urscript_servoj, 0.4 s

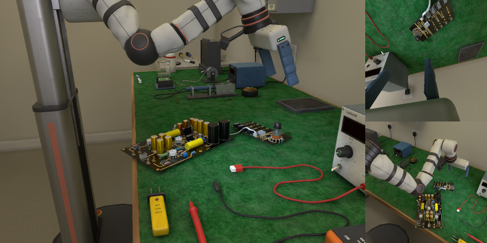R joints 24 30 100 30 -101 5, 504 -345 187, 37 1 -93, 0 100 0, 96. Torso joints 835. Camera 167 -1027 328, 14 93 -35, 99 -17 -3
servoj([0.4250, 0.5156, 1.7487, 0.5301, -1.7687, 0.0866])
rq_move(0)
set_torso([0.835])

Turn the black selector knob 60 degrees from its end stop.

servoj([0.4310, 0.5200, 1.7563, 0.5356, -1.7786, 0.0918])
set_torso([0.793])
